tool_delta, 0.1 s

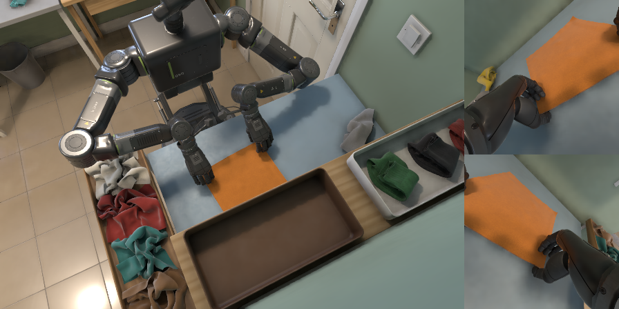R -128 1026 369, 3 100 -4, 52 -5 -85, 36, tips 15 21 125, 21 72 125, 4 72 125, -12 73 122, -28 74 110. L 63 1026 484, 3 100 -4, -51 5 86, 36, tips 15 -21 125, 21 -72 125, 4 -73 125, -12 -73 122, -28 -75 109. Base. Camera 1043, -3 92 40, 100 3 0

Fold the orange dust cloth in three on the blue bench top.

R501500502500500500501t500500500i500500500m500499500r500500500 L500500502500500500501t500500500i500500500m500500500l500500500 B500500500
